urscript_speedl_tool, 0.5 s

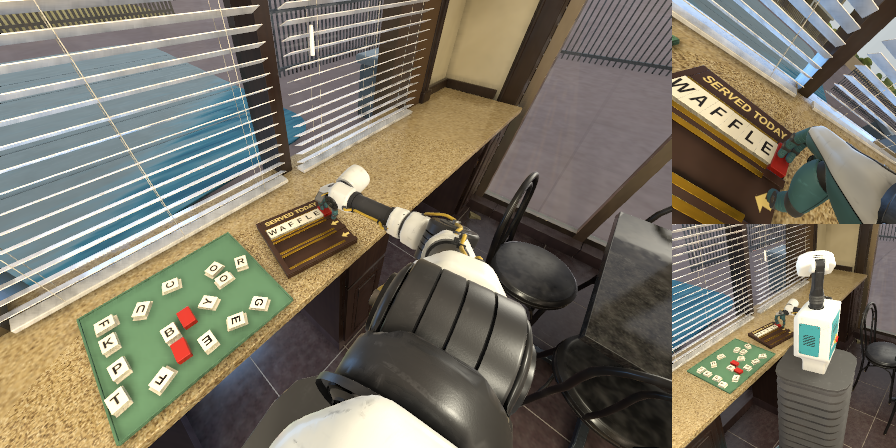R -26 627 670, -2 100 3, -56 -3 82, 46, tips 15 16 125, 24 77 126, 6 77 125, -10 41 66, -22 39 60. Base. Head -56 46. Camera 676, 0 72 69, 100 0 0

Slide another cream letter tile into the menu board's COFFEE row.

speedl(in_tool([0.115, 0.013, -0.037, 0.01, 0.00, 0.08]), a=5)
rq_move(145)
set_thumb([0.000, 0.000, 0.000])
set_index([0.000, -0.001, -0.001])
set_middle([-0.001, -0.001, -0.002])
set_ring([0.000, 0.000, 0.001])
set_little([0.001, 0.002, -0.001])
set_base([0.000, 0.000, 0.000])
set_head([0.00, 0.00])
